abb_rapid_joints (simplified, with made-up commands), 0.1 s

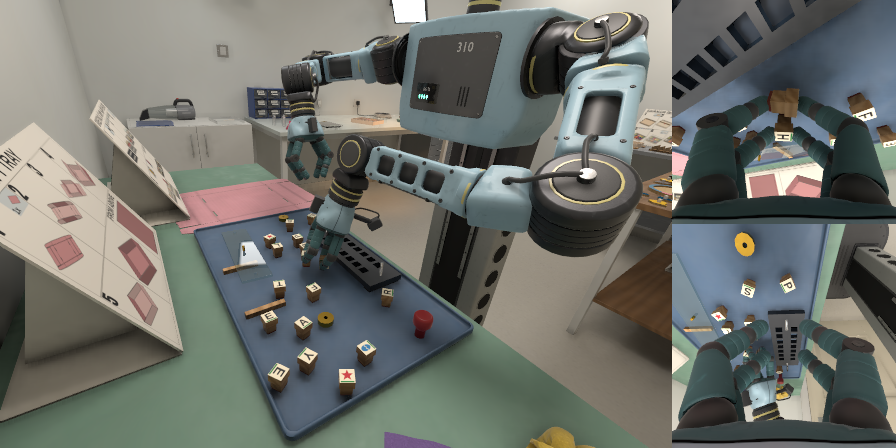R joints 64 78 -76 137 -90 69 56, 334 -180 152, 0 34 -94, -100 0 0, 30, tips 19 -23 131, 19 23 131, -19 23 131, -19 -23 131. L joints 50 29 -80 111 -141 79 139, 420 14 43, 30 -17 -94, 50 87 0, 22, tips 18 18 130, 19 -20 130, -19 -15 129, -19 15 129. Torso joints 727. Base. Camera 671 471 374, -49 -75 -44, -85 52 6
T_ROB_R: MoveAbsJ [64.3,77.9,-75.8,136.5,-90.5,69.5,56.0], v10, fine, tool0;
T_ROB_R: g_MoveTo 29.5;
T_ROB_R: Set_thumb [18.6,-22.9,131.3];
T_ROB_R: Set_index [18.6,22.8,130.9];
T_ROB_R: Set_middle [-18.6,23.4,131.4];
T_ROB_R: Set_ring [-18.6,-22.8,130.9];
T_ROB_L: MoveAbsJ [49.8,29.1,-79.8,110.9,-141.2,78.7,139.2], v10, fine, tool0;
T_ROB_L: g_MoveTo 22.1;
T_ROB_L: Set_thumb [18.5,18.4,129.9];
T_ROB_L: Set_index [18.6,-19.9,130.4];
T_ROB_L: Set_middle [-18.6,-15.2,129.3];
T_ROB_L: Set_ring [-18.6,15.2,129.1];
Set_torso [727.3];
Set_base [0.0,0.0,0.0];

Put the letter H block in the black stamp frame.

T_ROB_R: MoveAbsJ [64.3,77.9,-75.8,136.6,-90.5,69.5,56.1], v10, fine, tool0;
T_ROB_R: g_MoveTo 29.8;
T_ROB_R: Set_thumb [18.6,-23.1,131.3];
T_ROB_R: Set_index [18.6,23.5,131.4];
T_ROB_R: Set_middle [-18.6,23.3,131.4];
T_ROB_R: Set_ring [-18.6,-22.6,130.9];
T_ROB_L: MoveAbsJ [52.5,31.5,-76.3,116.3,-136.6,83.7,139.0], v300, fine, tool0;
T_ROB_L: g_MoveTo 6.9;
T_ROB_L: Set_thumb [18.5,1.4,123.9];
T_ROB_L: Set_index [18.6,8.1,117.4];
T_ROB_L: Set_middle [-18.6,6.8,119.3];
T_ROB_L: Set_ring [-18.6,-6.8,119.1];
Set_base [-0.1,-0.1,0.0];
